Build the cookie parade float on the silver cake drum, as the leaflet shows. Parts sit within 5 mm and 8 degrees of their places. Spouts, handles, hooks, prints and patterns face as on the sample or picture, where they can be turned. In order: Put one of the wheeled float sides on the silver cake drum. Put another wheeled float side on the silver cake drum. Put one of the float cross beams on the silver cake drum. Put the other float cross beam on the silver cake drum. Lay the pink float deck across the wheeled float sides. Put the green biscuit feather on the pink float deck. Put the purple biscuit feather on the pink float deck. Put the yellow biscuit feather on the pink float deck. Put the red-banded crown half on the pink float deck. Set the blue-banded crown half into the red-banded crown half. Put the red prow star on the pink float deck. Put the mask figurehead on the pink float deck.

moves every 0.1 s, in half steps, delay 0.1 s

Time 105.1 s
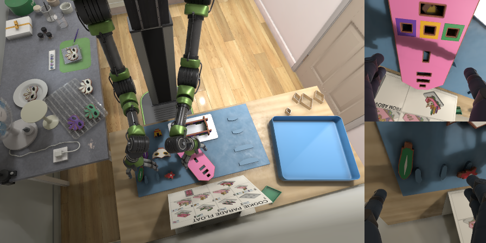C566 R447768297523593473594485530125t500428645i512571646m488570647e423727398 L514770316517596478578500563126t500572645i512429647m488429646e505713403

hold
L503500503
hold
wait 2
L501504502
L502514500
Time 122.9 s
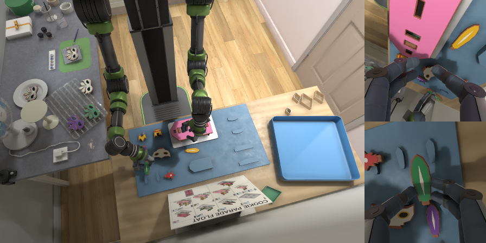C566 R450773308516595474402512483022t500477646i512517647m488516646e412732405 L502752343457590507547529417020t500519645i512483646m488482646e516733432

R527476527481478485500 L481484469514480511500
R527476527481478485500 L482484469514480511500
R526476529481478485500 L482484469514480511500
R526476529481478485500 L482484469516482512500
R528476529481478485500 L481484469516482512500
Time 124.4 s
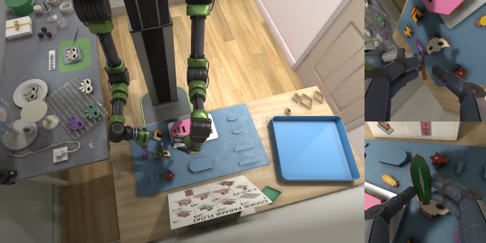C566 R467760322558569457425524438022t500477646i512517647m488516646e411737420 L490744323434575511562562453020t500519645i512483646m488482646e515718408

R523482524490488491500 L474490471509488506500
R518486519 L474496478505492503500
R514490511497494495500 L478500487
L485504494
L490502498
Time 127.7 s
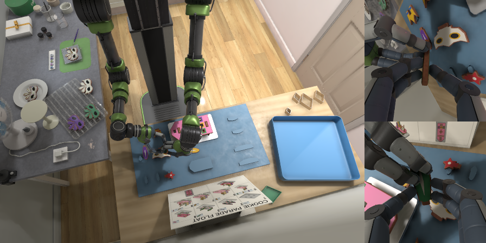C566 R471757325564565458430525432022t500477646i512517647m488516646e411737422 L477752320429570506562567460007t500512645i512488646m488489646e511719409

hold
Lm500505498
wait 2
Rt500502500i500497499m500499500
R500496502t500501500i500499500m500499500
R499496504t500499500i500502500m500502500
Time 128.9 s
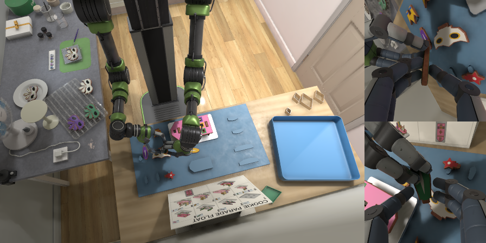C566 R470756326564565458430525432034t500472646i512524647m488522647e410737423 L477752320429570506562567460006t500512645i512489647m488490647e511719409

R472472522
R475478519
R485486513
hold
hold
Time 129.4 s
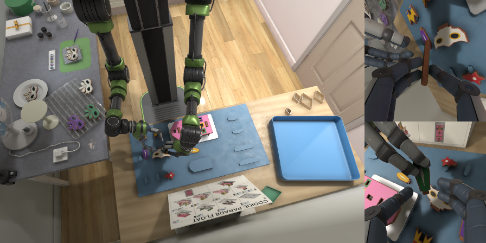C566 R465752329564565458430525432037t500472645i512527647m488527647e409738425 L477752320429570506562567460006t500512645i512489647m488490647e511719409

hold
hold
R499496504 L508498508
R497494503 L519496517498498500500
R490494506500502502500 L533496528496492493500
R484496509501504504500 L545494537493484488500
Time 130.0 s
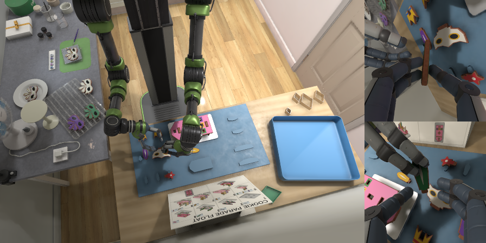C566 R465751329564565458430525432037t500472645i512527647m488527647e409738425 L479752321429570506563567460006t500512645i512489647m488490647e512720411

R475504509507508512500 L555494546488476479500
R469514509514512518500 L562492551485468474500
R466524506523516526500 L565492556482464471500
R464530504528520531500 L567492557482462469500
R465532502529522533500 L567494557482462469500
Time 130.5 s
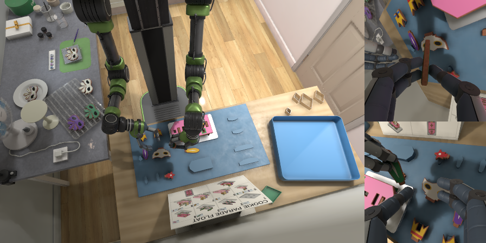C566 R459754330554574460424523439037t500472645i512527647m488527647e409738426 L490751329441579487578553468006t500512645i512489647m488490647e513729425

R465534500531522536500 L567494557483460467500
R465534500531522536500 L567496557483460467500
R467532501533524534500 L567494557483460467500
R467532501533526534500 L567496557483460467500
R469532499532526532500 L567496557481460467500
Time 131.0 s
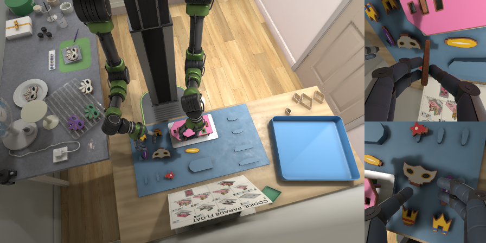C566 R452761330530591471412515456037t500472645i512527647m488527647e410737421 L504751339465587464594532486006t500512645i512489647m488490647e513735440

R471534500532526532500 L567498555481460467500
R471534500532526532500 L566498554481462467500
R475532500530524530500 L566500554483462467500
R480532499529522527500 L566504554482462469500
R484532500526516522500 L562508551487470475500
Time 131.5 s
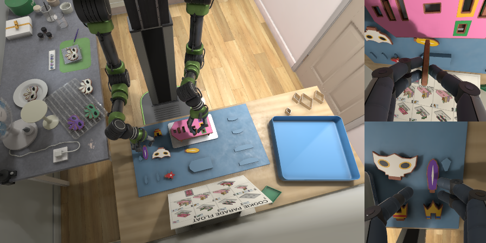C566 R446768330506599488404503473037t500472645i512527647m488527647e412735414 L517751349496586448599510509006t500512645i512489647m488490647e513738455

R490530500521512517500 L554512543490478481500
R494524501 L538514529
R498518501 L523514518
hold
L503506505
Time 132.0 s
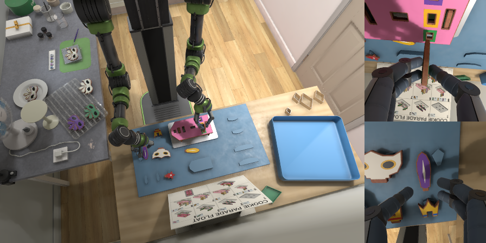C566 R444773330497600500402497480037t500472645i512527647m488527647e413734411 L526753355511582444598501521006t500512645i512489647m488490647e514739462

hold
hold
hold
R500506502 L500502502
R500514502 L500504502500498500500
R498532501500500498500 L500510502
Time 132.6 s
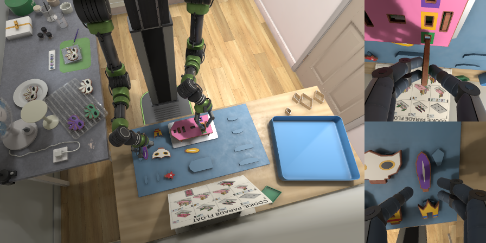C566 R444774330497600499402497480037t500472645i512527647m488527647e413734411 L526754355511582444598501521006t500512645i512489647m488490647e514739463

R498546501 L500514502
R498550501 L500514502
R498546501 L500512502
R500534502
R500524502
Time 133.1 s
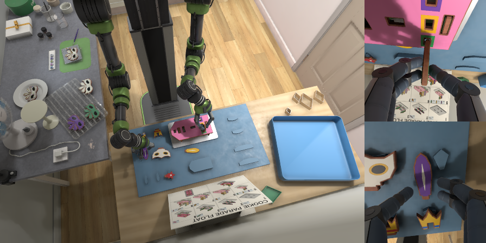C566 R443783330497600500402497480037t500472645i512527647m488527647e413734412 L526756355511582444598501522006t500512645i512489647m488490647e515739463

hold
R500506502
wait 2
L500500502
Rt500499501 L500502502
L500506502
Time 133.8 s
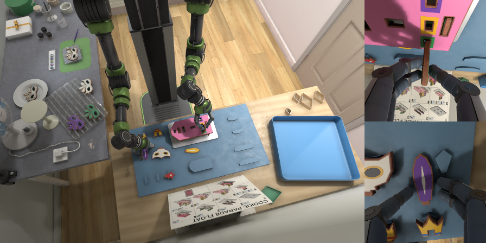C566 R443785330498600500402498480037t500473645i512527647m488527647e413734412 L526757355511582444598501522006t500512645i512489647m488490647e515739463

L500508502
L500508502
L500506502
hold
hold
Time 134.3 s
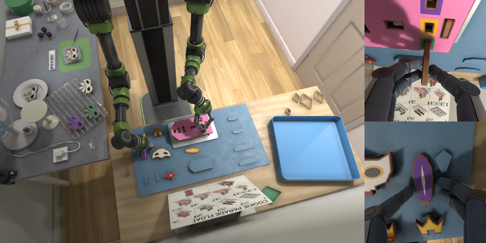C566 R443785330498600500402498480037t500473645i512527647m488527647e413734412 L526758355511582444598501522006t500512645i512489647m488490647e515739464

Lt500496499i500505498m500504499
hold
hold
Rt500505500i500495500m500495500 Lt500498499i500502499m500502499
Lt500499500i500499500m500500499
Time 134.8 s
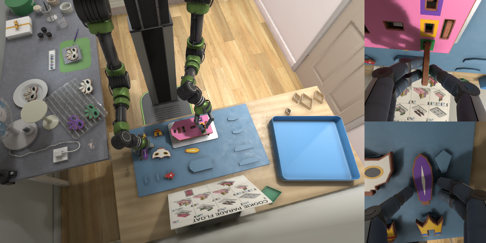C566 R443785330498600500402498480037t500473645i512527647m488527647e413734412 L526758355511582444598501522006t500513645i512489646m488490647e515739464

Rt500505500i500495500m500495500 Lt500501500i500498500m500498500
Rt500506500i500495500m500495500 Lt500503500i500497500m500497500
Ri500495500m500495500 Lt500504500i500496500m500496500
Rt500506500i500495500m500495500 Lt500505500i500495500m500494500
Rt500507499i500495500m500495500
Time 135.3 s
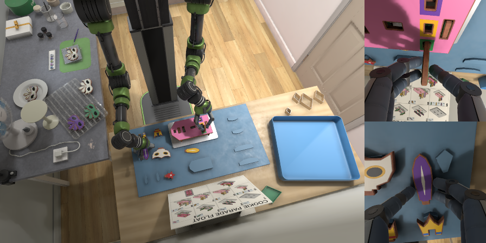C566 R444784330498600500402498480027t500475646i512519647m488519647e413734412 L526758355511582444598501522014t500516646i512485646m488486647e515739464

Rt500507499i500495500m500495500 Lm500497500
Rt500502499i500499500m500495500
Rt500504498i500498499m500499499
Rt500507498i500496499m500497499
Ri500496499m500498499
hold
R498498501 L500498502
R501490502498498501500
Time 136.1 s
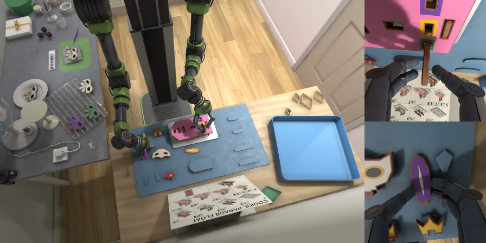C566 R444784330498600500402498480022t500477646i512516647m488515647e413734412 L526758355511582444598501522020t500519646i512482647m488482647e515739464

R505480505494498499500 L499496504
R517470508487492495500
R526462510480484489500t500504499
R534462512473474484500 L499494506
R536464512468470478500 L498488510
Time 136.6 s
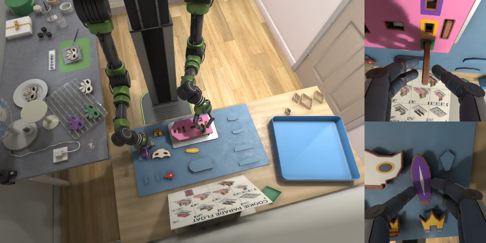C566 R447779331502600491404500473022t500477646i512517647m488516647e413735416 L526758356511582444598501522020t500519646i512482647m488482647e515739464

R536468512467466476500 L496474518498500501500
R538470513465466475500 L492458527496502501500
R538470513465466475500 L483444529494508509500
R540470513465466475500 L471434520494520517500
R542470514465466473500 L458436503498530526500
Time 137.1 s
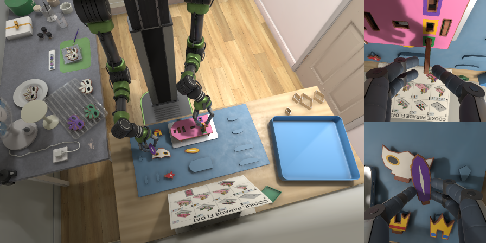C566 R455774332522593471413506452022t500477646i512517647m488516647e411737424 L524750359506581442598505518020t500519646i512482647m488482647e515739467

R542472512467466474500 L449444480504538528500
R545472510467468474500 L443456462506542528500
R545472510466468472500 L441464452508544527500
R546472513466468472500 L442472448509546525500
R546470513466468472500 L442476448512548521500
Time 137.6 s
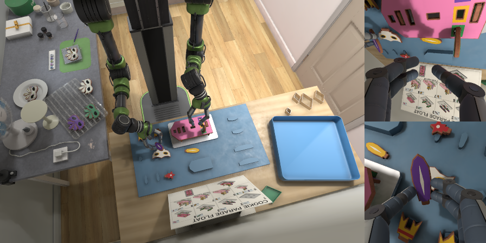C566 R464768334546579459427507432022t500477646i512517647m488516647e410738429 L513742353477582448597523492020t500519646i512482647m488482647e514739456

R548470513466470472500 L444480448512548519500
R548472513466470470500 L446482449512548519500
R550472514466472468500 L448486449512546517500
R549472511466474468500 L450490449512544517500
R549472511468476470500 L455498457511538513500
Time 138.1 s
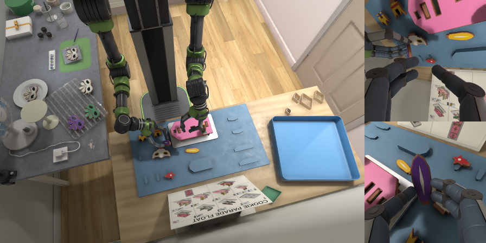C566 R474762336568557454443502418022t500477646i512517647m488516647e410739432 L501739343453581466587536465020t500519646i512482647m488482647e514735440

R547474511471478473500 L462506469510526509500
R542476512476482478500 L472510479507516506500
R537480510483486486500 L482510490505508503500
R525484508490490491500 L489508495
R515490506
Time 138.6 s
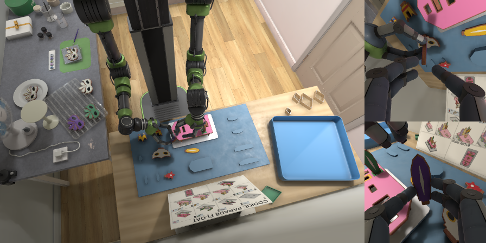C566 R482758337580540455453497412022t500477646i512517647m488516647e410739431 L496741339446581477580542457020t500519646i512482647m488482647e514733433

hold
hold
hold
hold
R500498502 L497506503498498501500
L493514504496496501500
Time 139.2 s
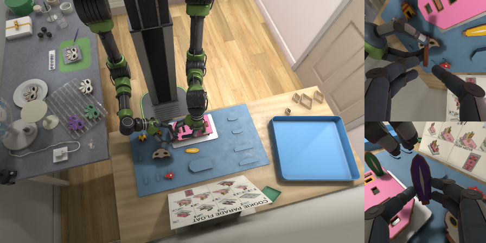C566 R483757338581539456454496411022t500477646i512517647m488516647e410739431 L495741338445581477580542457020t500519646i512482647m488482647e514733433

L485526503495496503500
L480534499495496503500
L475540494
L475538492498498501500
L479530493
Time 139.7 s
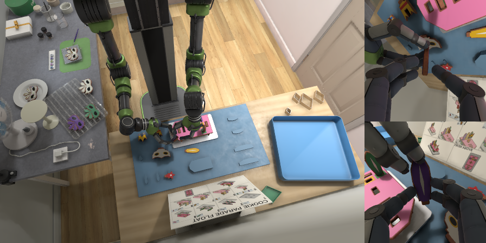C566 R483757338581539456454496411022t500477646i512517647m488516647e410739431 L492747338445579474580542458020t500519646i512482647m488482647e513734437

L485520494
L490512498
hold
hold
hold
